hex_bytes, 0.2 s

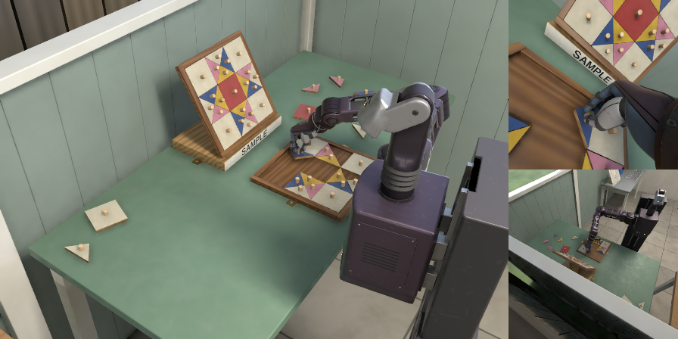R 146 971 1307, 0 100 -1, -74 0 67, 4, tips 12 31 104, 20 46 106, 5 49 105, -8 35 50, -18 34 45. Base. Camera 1011, 0 63 78, 100 -1 0

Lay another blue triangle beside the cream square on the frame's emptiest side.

7E880F832800800800FFF800800800800800800800800800800800800800800800800800800
